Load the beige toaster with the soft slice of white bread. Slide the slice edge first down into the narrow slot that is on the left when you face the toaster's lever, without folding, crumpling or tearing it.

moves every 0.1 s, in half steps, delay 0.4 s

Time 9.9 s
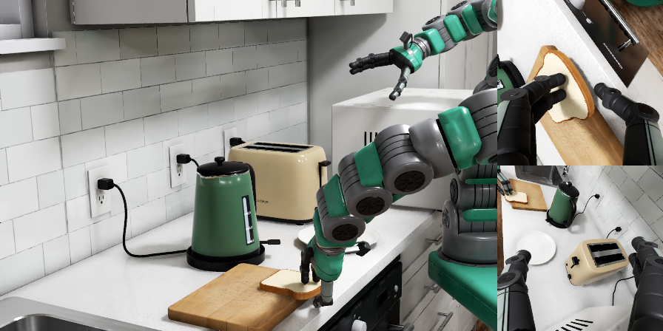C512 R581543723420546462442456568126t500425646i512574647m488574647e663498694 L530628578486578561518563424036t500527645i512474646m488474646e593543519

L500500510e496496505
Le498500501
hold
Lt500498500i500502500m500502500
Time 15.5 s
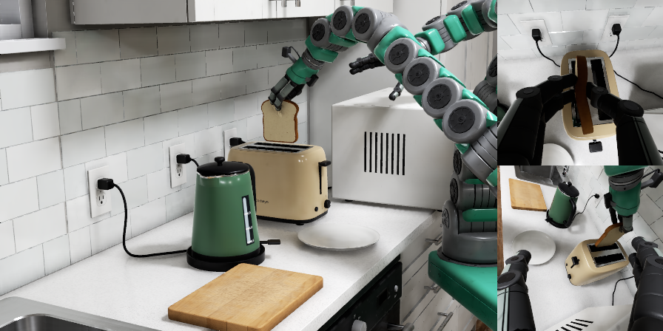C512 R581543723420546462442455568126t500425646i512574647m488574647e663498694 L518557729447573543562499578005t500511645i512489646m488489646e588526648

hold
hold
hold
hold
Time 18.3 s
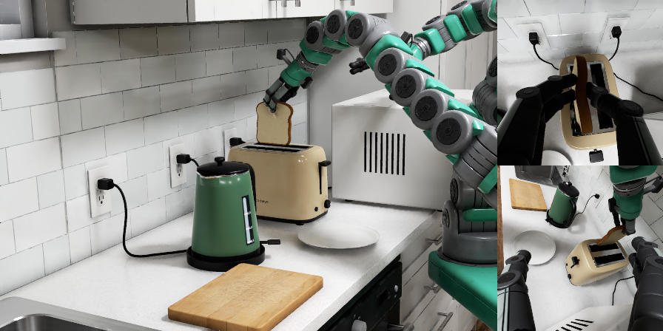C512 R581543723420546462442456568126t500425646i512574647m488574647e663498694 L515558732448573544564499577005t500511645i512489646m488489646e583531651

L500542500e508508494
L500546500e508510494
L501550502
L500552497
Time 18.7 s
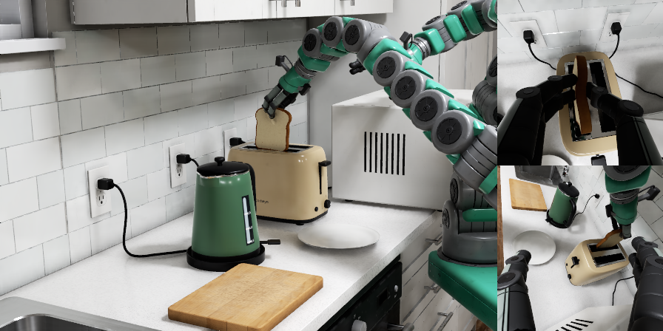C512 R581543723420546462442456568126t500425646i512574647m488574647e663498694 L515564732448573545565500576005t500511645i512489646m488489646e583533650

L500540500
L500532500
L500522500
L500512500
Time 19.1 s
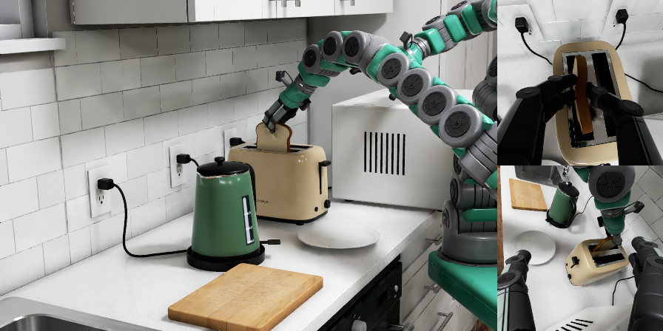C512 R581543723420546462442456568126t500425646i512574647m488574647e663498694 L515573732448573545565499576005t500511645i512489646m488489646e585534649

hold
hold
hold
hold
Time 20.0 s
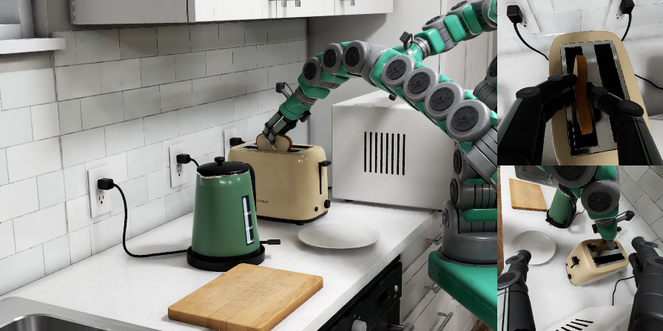C512 R581543723420546462442456568126t500425646i512574647m488574647e663498694 L515580732448573545565499576005t500511645i512489646m488489646e587536649

hold
hold
hold
L502496499
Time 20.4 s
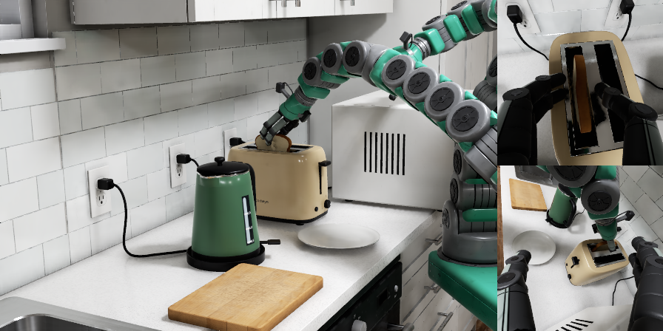C512 R581543723420546462442456568126t500425646i512574647m488574647e663498694 L515580732448573545565499576051t500535647i512467647m488467647e587536649

L506488495
L516474491
L526460485
L536448478
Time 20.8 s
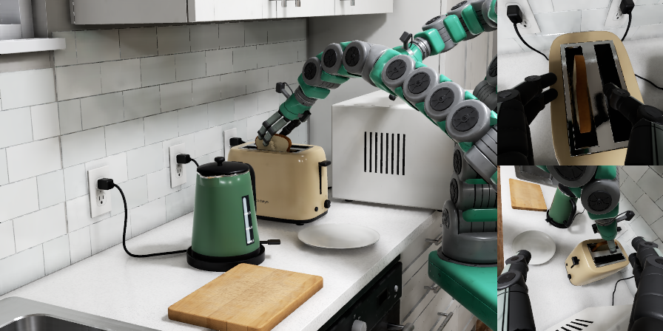C512 R581543723420546462442456568126t500425646i512574647m488574647e663498694 L515580732448573545565499576060t500539646i512462646m488462647e587536649

L547446472
L556450468
L559458468
L551468471
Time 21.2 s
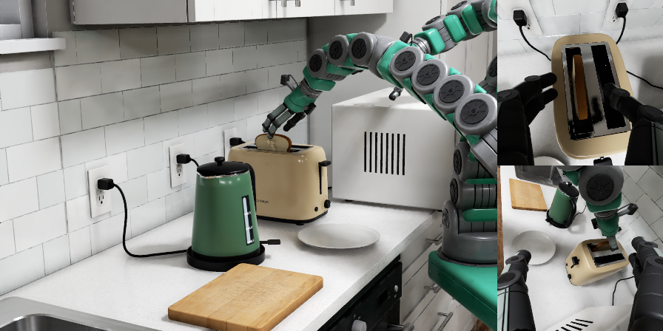C512 R581543723420546462442456568126t500425646i512574647m488574647e663498694 L520571729448573545565499576060t500539646i512462646m488462647e593529647

L537478479
L523490487
hold
hold
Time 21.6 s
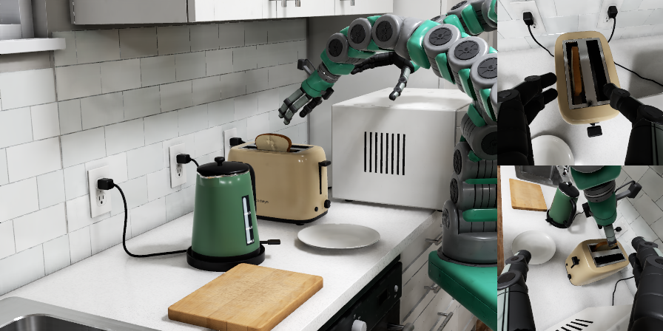C512 R581543723420546462442456568126t500425646i512574647m488574647e663498694 L532562722448572545565499576060t500539646i512462646m488462647e610519644

hold
hold
hold
hold
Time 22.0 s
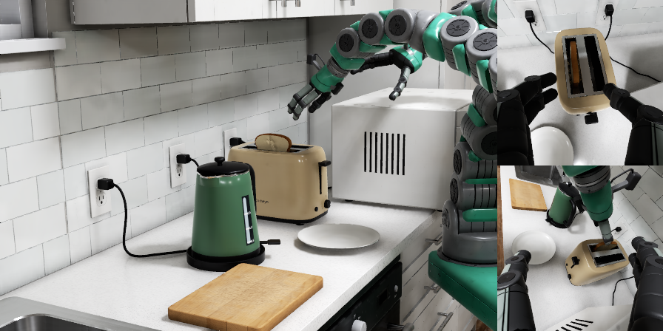C512 R581543723420546462442456568126t500425646i512574647m488574647e663498694 L535561721448573545565499576060t500539646i512462646m488462647e615517644

hold
hold
hold
hold
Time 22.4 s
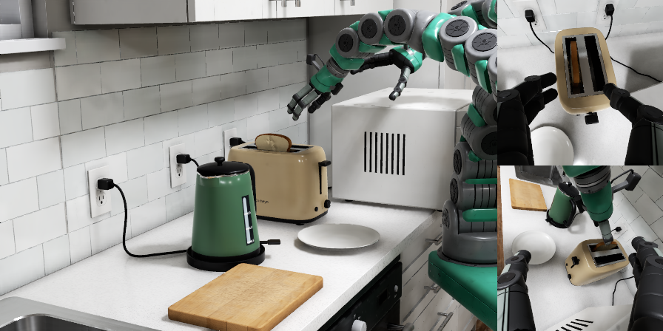C512 R581543723420546462442456568126t500425646i512574647m488574647e663498694 L534561721448573545565499576060t500539646i512462646m488462647e614517644

hold
hold
hold
hold
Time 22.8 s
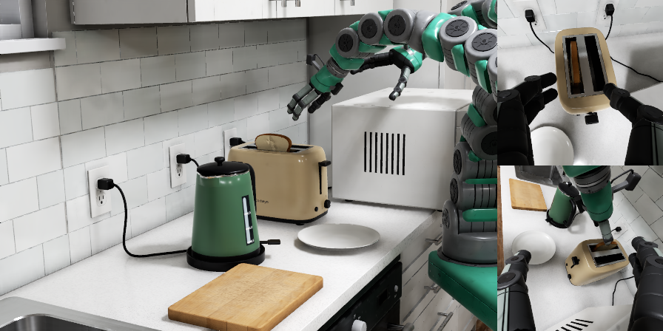C512 R581543723420546462442456568126t500425646i512574647m488574647e663498694 L534561721448573545565499576060t500539646i512462646m488462647e614517644

done
